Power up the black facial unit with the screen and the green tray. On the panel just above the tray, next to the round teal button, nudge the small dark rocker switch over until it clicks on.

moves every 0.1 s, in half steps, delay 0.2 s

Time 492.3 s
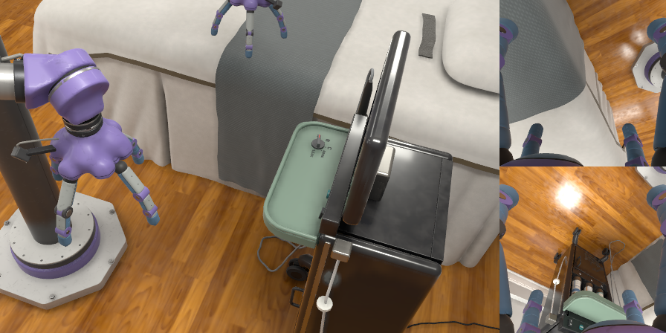C548 R442691399500600500545500589195t500390679i609500679m500609679r391500679 L511727596500600500500500400196t500610679i610500679m500390679r390500679

hold
Rt500509504i495500502m500495502r505500502
Rt500544512i477502509m500477509r523501509
Rt500583508i450504512m499450512r550502512
Rt500609487i439505510m499439510r561503510
Rt500593472i443504503m499443503r557503503
Ri466502499m500466499r534502499
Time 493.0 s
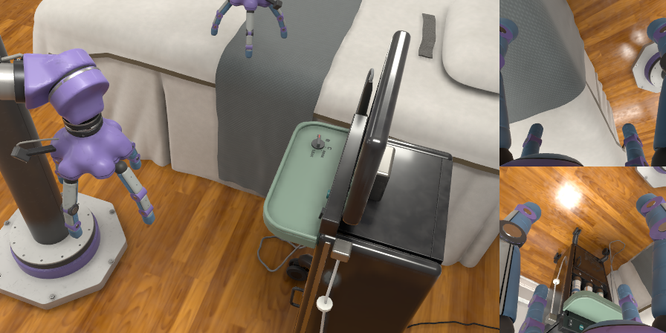C548 R442691399500600500545500589108t500451691i579503689m500579689r421501689 L511727596500600500500500400196t500610679i610500679m500390679r390500679

Rt500520487i488500499m500489499r511501499
Rt500506495i498499499m500500499r502500499
Rt500495504i489498489m500492490r509499490
Rt500488508i491496468m501491468r509497468
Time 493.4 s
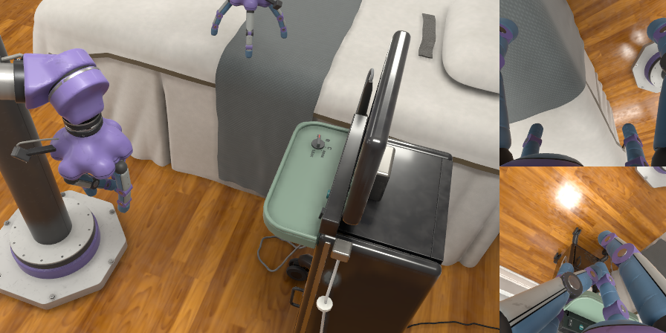C548 R442691400500600500545500589000t500524664i538505691m499538691r462504691 L511727596500600500500500400196t500610679i610500679m500390679r390500679

Rt500483511i495496449m501494449r506497449
Rt500484510i509497454m501505453r492497454
Rt500478514m501498467r489499473
Rm500504487
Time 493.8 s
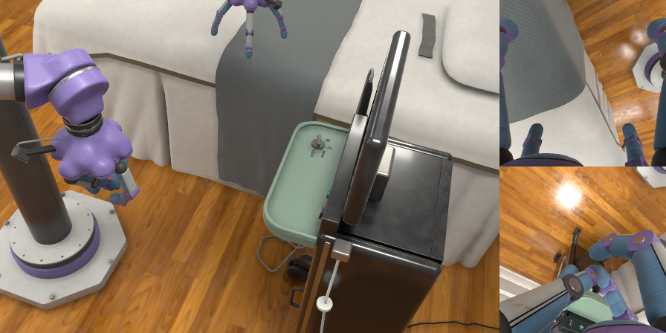C548 R442691400500600500545500589000t500518668i524501650m500534659r476501650 L511727596500600500500500400196t500610679i610500679m500390679r390500679

Rt500494503i504500497m500503496r496500497
Rm500501496
R504502501502502498500
R511506502503504493500
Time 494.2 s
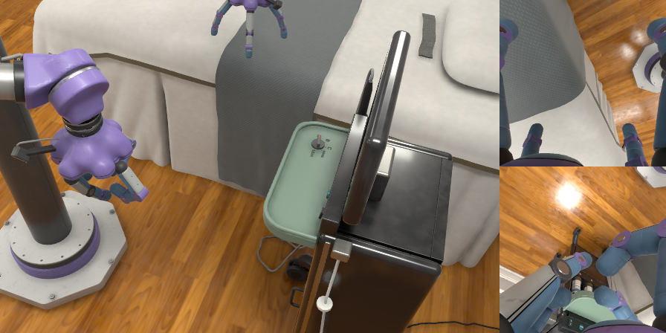C548 R442691400500600500545500589012t500502678i534500632m500534633r466500633 L511727596500600500500500400196t500610679i610500679m500390679r390500679

R518512501506506491500
R525516501508508486500
R533518504509510484500
R548524507512514477500
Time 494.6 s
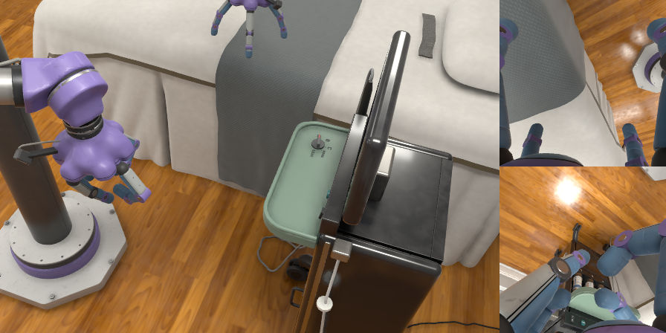C548 R444692400504600503547496588014t500500679i534500632m500534632r465500632 L511727596500600500499500400196t500610679i610500679m500390679r390500679

R558528507512516475500
R559528509512514475500
R555524512512512477500
R558524515512512477500
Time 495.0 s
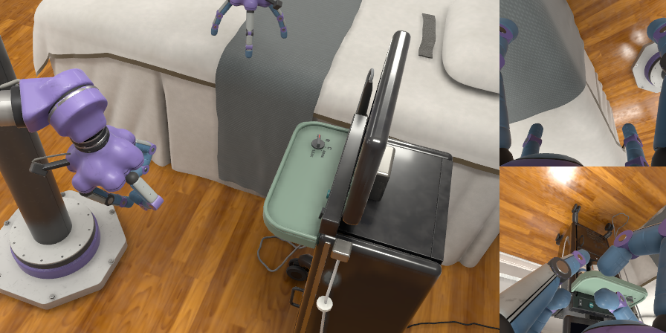C548 R455697401521597510554480582014t500500679i534500632m500534632r465500632 L511727596500600500500500400196t500610679i610500679m500390679r390500679

R566528516512516475500
R577532518513518473500
R585532520513520473500
R588532524513520473500
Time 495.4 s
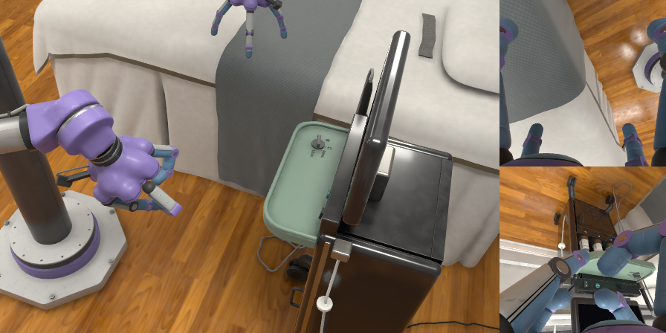C548 R468702404537591516557464574014t500500679i535500632m500534632r465500632 L511727596500600500500500400196t500610679i610500679m500390679r390500679

R592534525513522473500
R594534525513524473500
R595534527513524473500
R595534527512524475500
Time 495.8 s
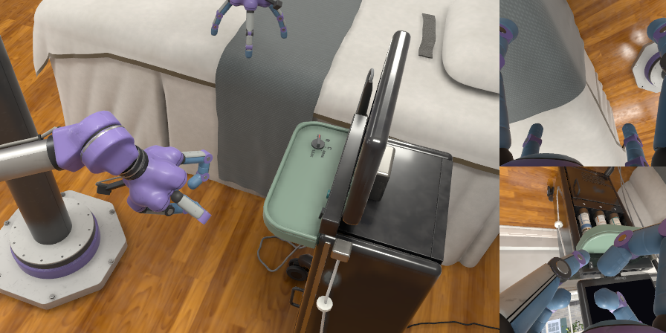C548 R485708408553583518559449562014t500500679i535500632m500534632r465500632 L511727596500600500500500400196t500610679i610500679m500390679r390500679

R595534529512524477500
R595534531512524477500
R593534531510526480500
R593534531511526482500
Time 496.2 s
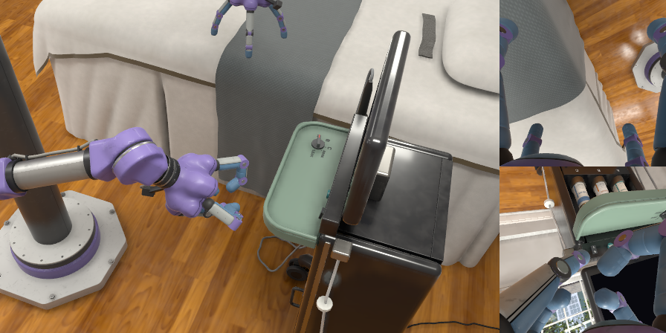C548 R506715414568571516558433547014t500500679i535500632m500534632r465500632 L511727596500600500499500400196t500610679i610500679m500390679r390500679

R594532533511524482500
R591532531508524480500
R579526530507522482500
R566522526507518484500
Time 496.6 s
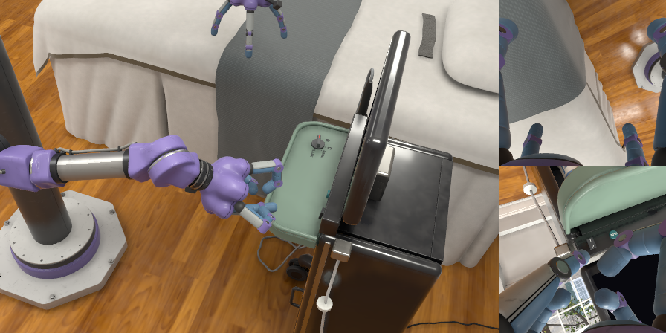C548 R526722420579561510556423531014t500500679i535500632m500534632r465500632 L511727596500600500500500400196t500610679i610500679m500390679r390500679

R548514519506514489500
R533510512502510491500
R517504505
hold
